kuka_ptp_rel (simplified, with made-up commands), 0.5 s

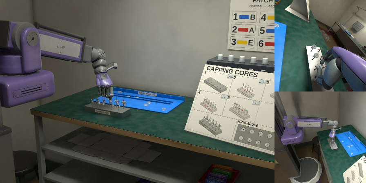R joints -7 74 55 -29 -98 134, 518 -46 859, 3 -4 -100, -57 -82 1, 0, tips 18 33 104, 19 62 105, 7 32 70, -8 29 64, -17 31 57. Torso joints 703. Base. Camera -720 -1119 1341, 78 57 -26, 59 -81 0

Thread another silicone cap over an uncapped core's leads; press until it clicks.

PTP_REL {A1 -0.03, A2 -0.09, A3 0.3, A4 0.02, A5 0.07, A6 0.08}
